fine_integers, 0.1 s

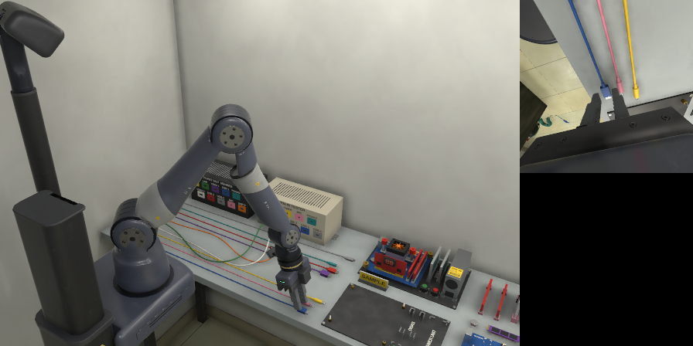R 292 -366 832, -1 -26 -97, 100 -1 0, 23. Base. Camera -652 -841 1825, 74 47 -48, 54 -84 -1
29209,-36579,83156,20939,20756,-2766,2277,0,0,0

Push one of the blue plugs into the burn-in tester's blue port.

29227,-36550,82120,20924,20752,-2764,2277,11,2,-1
